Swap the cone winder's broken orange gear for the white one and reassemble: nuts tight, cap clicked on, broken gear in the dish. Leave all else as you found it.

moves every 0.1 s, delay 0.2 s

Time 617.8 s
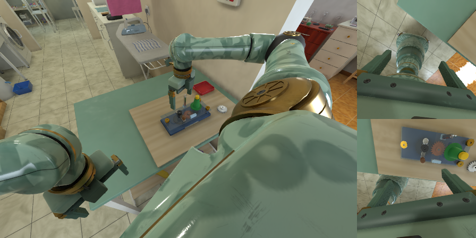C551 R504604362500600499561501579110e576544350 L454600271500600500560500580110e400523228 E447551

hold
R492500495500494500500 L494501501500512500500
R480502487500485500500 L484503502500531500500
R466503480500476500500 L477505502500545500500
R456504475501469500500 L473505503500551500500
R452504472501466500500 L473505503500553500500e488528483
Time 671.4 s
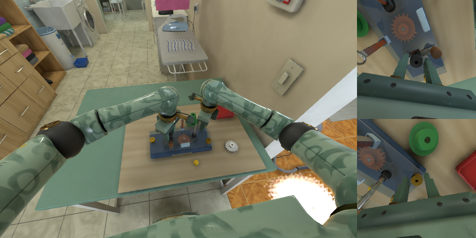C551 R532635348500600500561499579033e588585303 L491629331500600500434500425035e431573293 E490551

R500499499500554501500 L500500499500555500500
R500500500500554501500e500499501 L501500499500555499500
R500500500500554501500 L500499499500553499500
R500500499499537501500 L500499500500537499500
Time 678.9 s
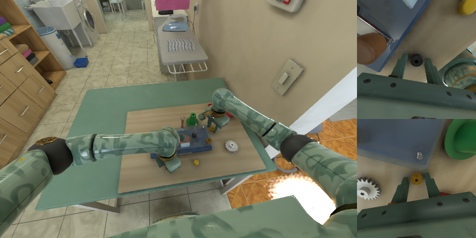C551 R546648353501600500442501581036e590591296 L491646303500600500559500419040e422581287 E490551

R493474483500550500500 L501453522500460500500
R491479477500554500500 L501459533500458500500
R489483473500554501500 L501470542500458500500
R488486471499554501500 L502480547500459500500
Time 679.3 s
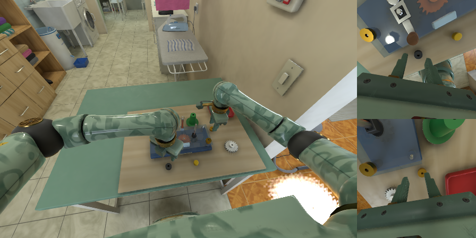C551 R543635347500600501507499600036e595587297 L491626312500600500592500461040e421565294 E490551

R487489469499554501500e507495500 L502489543500465500500
R487492469499554501500e506496500 L501495533500474500500
R488494470499550501500e505495500 L500499520501484500500
R489495474499544501500e504494501 L500500508
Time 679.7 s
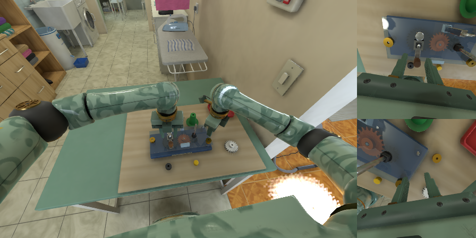C551 R538630334500600501574500567036e599584296 L491620329500600499599500511040e428558297 E490551

R492497482499530500500e502496501
R497499491499514500500
L500500500500500500500
hold
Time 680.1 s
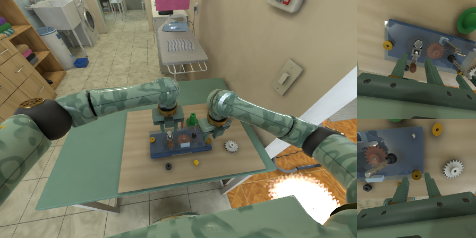C551 R535629327500600500596500529036e600583297 L491621332500600500599500517040e429558298 E490551

L500500499
L500505498
L500513498
L501521498
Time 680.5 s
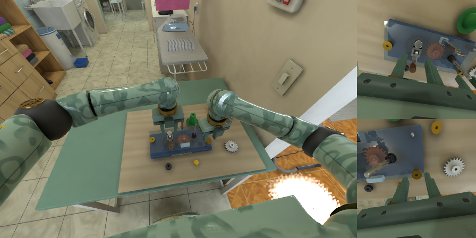C551 R535629327500600500596500528036e600583297 L491621332500600500599500517040e429558298 E490551

L501526498
L500525499
L500518500e503515496
L500510500
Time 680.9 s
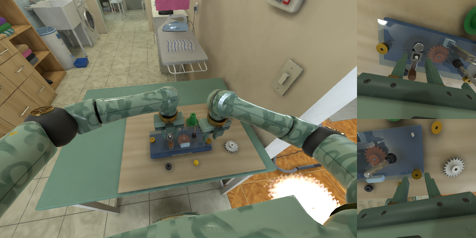C551 R535629327500600500596500528036e600583297 L492632331500600500599500517040e430565296 E490551

hold
hold
L500499499500500500460
hold
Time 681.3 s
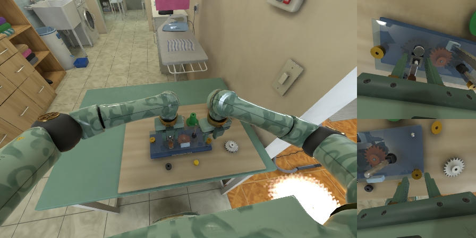C551 R535629327500600500596500528036e600582297 L492634331500600500599500517040e431567295 E490551

hold
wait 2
L500494500
L500485500
L498476496
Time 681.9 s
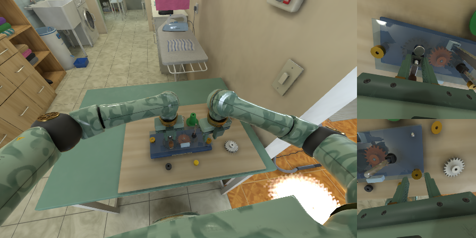C551 R535629327500600500596500528036e600583297 L492634331500600500599500517025e431567295 E490551

L494472490
L487479479
L480495466
L476510457
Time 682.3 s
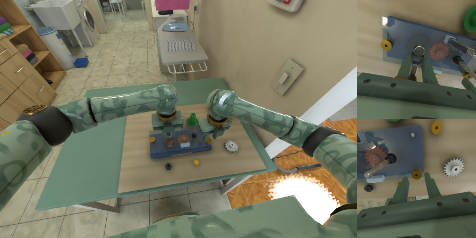C551 R535629327500600500596500528036e600583297 L489624327500600500599500517025e424561296 E490551

L475519456
L477527459
L479533463500500501500
L484537471
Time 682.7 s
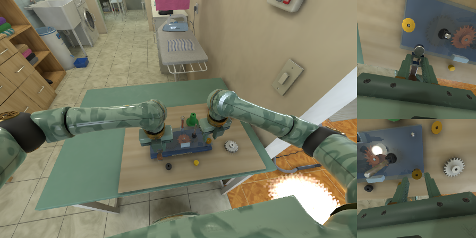C551 R535629327500600500596500528036e600583297 L479630310500600500599500517025e411565290 E490551

L489539481e492527482
L494534490
L498522496
L500511499
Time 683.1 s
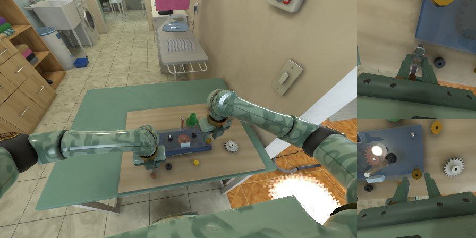C551 R535629327500600500596500528036e600583297 L475646301500600500599500517025e407575283 E490551

L500504499
hold
hold
L500500500
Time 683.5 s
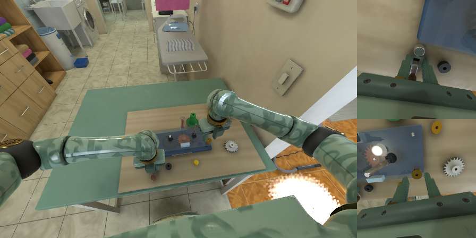C551 R535629327500600500596500528036e600583297 L474648301500600500599500517025e407576283 E490551

hold
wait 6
L500500500500500500511
hold
L500499500
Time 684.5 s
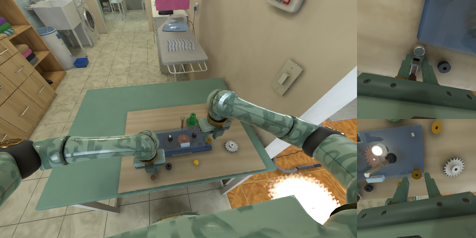C551 R535629327500600500596500528036e600583297 L474648301500600500599500517030e407576283 E490551

R500499500500514500500 L500490500
R500499500500533500500 L500479501
R500500500500545501500 L500472506500507500500
R500500499500547501500e502497501 L499471512500517500500
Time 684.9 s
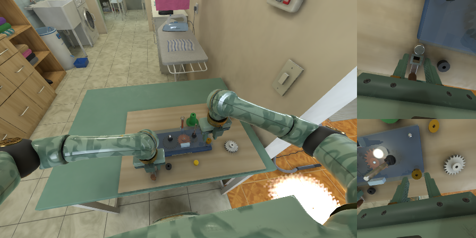C551 R535629327500600500600500507036e600581298 L474644301500600500599500517036e406574284 E490551

R500500499500548500500 L499477514500531500500
R500499500500548500500 L499486511499543500500
R500499500500534500500 L499492509499550500500
R500500499500515500500 L499493509500552500500
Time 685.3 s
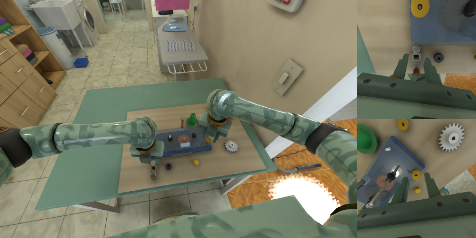C551 R535629327500600500581500441036e601579299 L474635306500600500597500476036e406568286 E490551

L499494509500552499500
L499495509499552500500
L499496509500552500500
L500495510500553499500e502505499
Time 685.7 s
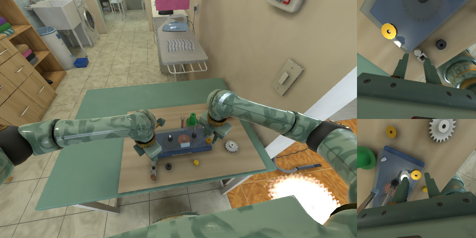C551 R535629327500600500572500431036e601579299 L473633310500600500555500416036e406568287 E490551

L499496509500553499500e502506498
L499496510500552500500e503504499
L499496510500552500500
L499497510500552500500
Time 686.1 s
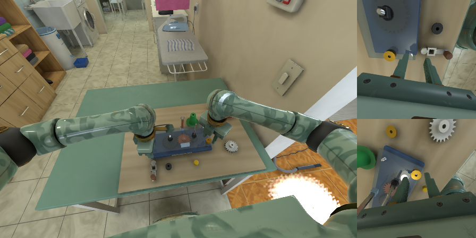C551 R535629327500600500573500431036e601579299 L473631314500600500491500400036e407569287 E490551

L499497509500552499500
L499497509500553499500
L499496510500553499500
R500499500 L499497510500552500500
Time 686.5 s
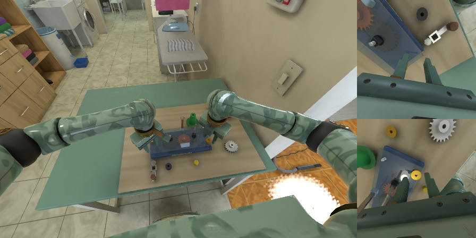C551 R535629327500600500573500431036e601579299 L473630319500600500420500441036e408571287 E490551

L499498510500552500500
L499498510500552499500
L499497510500552499500
L499498510500553499500e506507500
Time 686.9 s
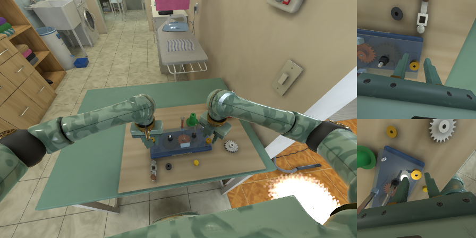C551 R535629327500600500573500431036e601579299 L472629323500600500401500512036e410572287 E490551

L499498510500553499500e506508499
L499498510500552499500
L499498507500537500500
L500500503500517500500
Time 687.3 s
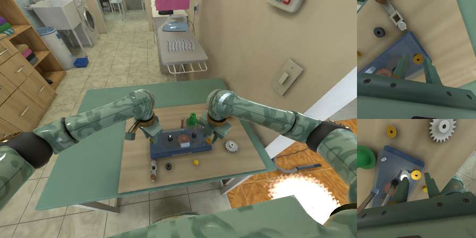C551 R535629327500600500573500431036e601579299 L472628328500600500436501577036e413574287 E490551

L500500500
hold
hold
R500505500 L500505500
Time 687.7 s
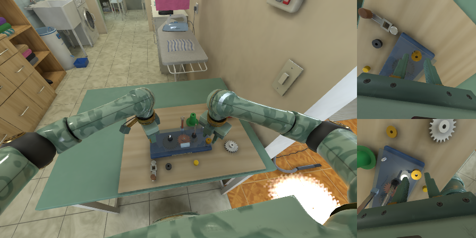C551 R535629327500600500573500431036e601579299 L472628329500600499448500585036e413575287 E490551

R500512500e498510494 L500512500
R500515500 L500516500
R500514500 L500514500
R500509500 L500509499
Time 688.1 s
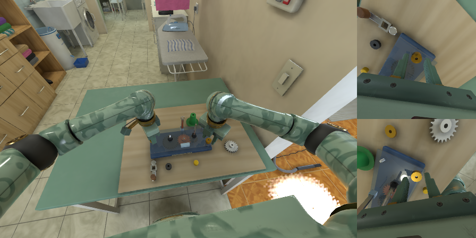C551 R535633327500600500573500431036e601581298 L472631329500600499448501585036e414576286 E490551

hold
L500500499501500500500
hold
hold
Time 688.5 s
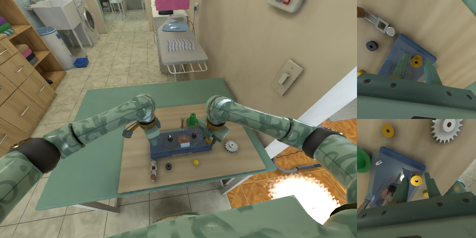C551 R535636328500600500573500431036e600583297 L472635329500600500448500585036e414578285 E490551

R500500500500501501464 L500499500500500500464
hold
R500500499500500500500
hold
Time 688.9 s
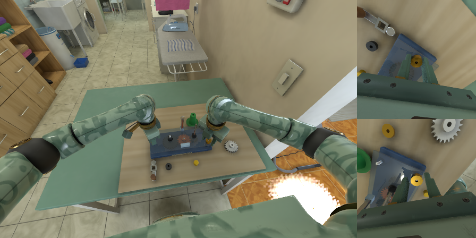C551 R535636328499600500572500431036e601583296 L472635329500600500448500585024e414578285 E490551

hold
hold
hold
hold
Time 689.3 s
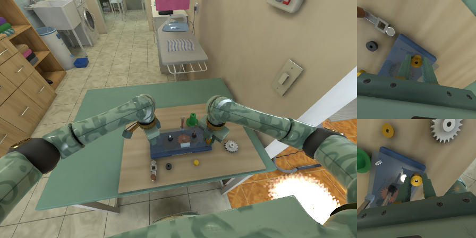C551 R535636328500600500572500431024e600583296 L472635329500600500448500585024e414578285 E490551

L500500500500499500500
R500499500500484500500 L500499500500484500500
R500499500500462500500 L500499500500462500500
R500499500501448500500 L500499500500448501500
R500499500501445500500e499505497 L500499500500444501500
R500499500500445500500 L500499500500444501500
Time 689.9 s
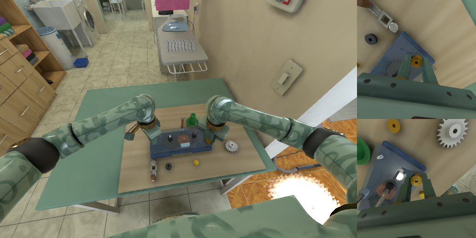C551 R535636328500600500587500451024e600583296 L472635329500600500428500570024e414578285 E490551

R500499500500444499500 L500499500501444501500
R500499500501444499500 L500499500500444502500
R500499500501444499500e498504498 L499499500500444502500e501497502
R500499500500444499500 L499499500500444502500
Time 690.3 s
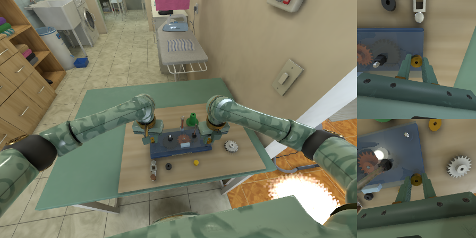C551 R535636327500600500593501538024e600584295 L472634328501600500401501487024e413575286 E490551

R500499500500444499500 L499499500500445501500
R500499500500444499500 L499499500500444501500
R500499500501444499500e497504498 L499499500500444502500
R500499500501444499500 L499499500500444502500
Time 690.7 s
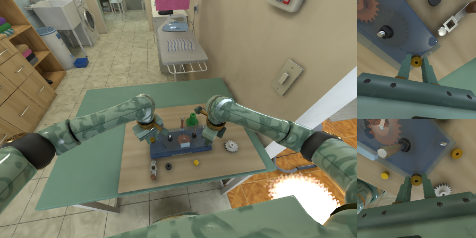C551 R535636327500600499537501593024e600585295 L472634328501600500441501419024e413574287 E490551

R500499500501444499500 L499499500500444501500
R500499500501444499500 L499499500500444501500
R500499500501445500500e498505497 L499499500500444501500
R500499500501444500500 L499499500500444501500
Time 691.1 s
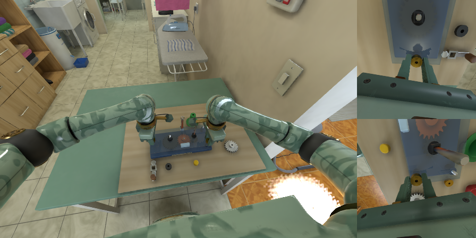C551 R535636328500600499459501591024e599587294 L472634328500600500517500401024e413572288 E490551

R500499500501444500500 L499499500500444501500
R500499500501444500500e498504497 L499499500500444501500e501497501
R500499500501444499500 L499499500500444501500
R500499500501444499500 L499499501500444501500
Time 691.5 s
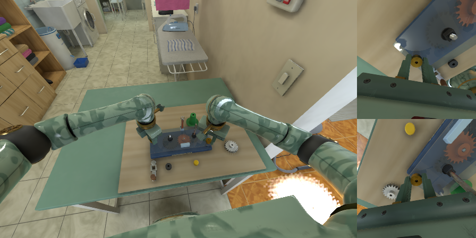C551 R535636328500600499406500533024e598588293 L472634328501600500583499444024e412570289 E490551

R500499500500444499500e498504498 L499499501500444502500
R500499500500444499500 L499499501500444502500
R500499500500444499500 L499499501500445501500
R500499500500444499500 L499499501501444501500
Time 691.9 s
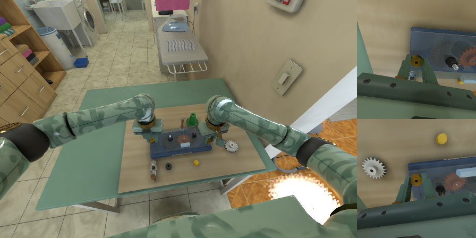C551 R535636328500600500407500464024e598590292 L472634329501600500599499512024e412569290 E490551

R500499500501445499500e498504497 L499499501500444502500
R500499500501460499500 L500499501500460501500
L500499501500482501500
R501499500501496499500
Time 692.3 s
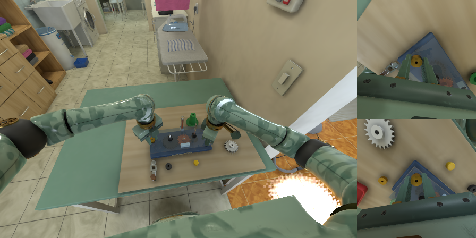C551 R535636328499600500461500408024e597591292 L472634328501600500561500579024e412566290 E490551

hold
L500500500500500500500
hold
hold
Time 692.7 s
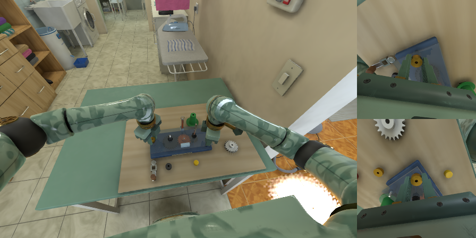C551 R535636328500600500476500403024e597591291 L472634328501600500547500588024e412565291 E490551

hold
hold
L500500500500500500500
hold
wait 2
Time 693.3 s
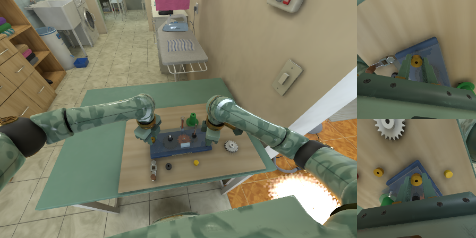C551 R535636328500600500476500403024e597591291 L472634328501600500546500589024e412565291 E490551

R501499500500500499510 L500500500500501500510
R501499500500500499509 L500500500500501500509
hold
R500500499501500500500
R499500500501508500500 L500499499500509500500
